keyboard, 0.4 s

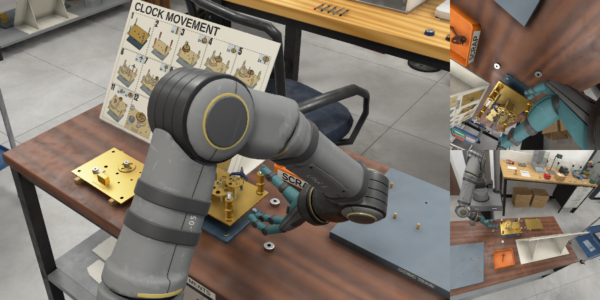R 57 592 715, -69 0 73, -12 99 -12, 81, tips 12 -10 103, 20 89 104, 5 86 106. Base. Camera 702, 0 57 82, 100 1 0

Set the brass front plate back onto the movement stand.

> a5 r15 w4 k1 q3 l4 x4 thumb 0 7 1 index 0 -6 1 middle 0 -6 0
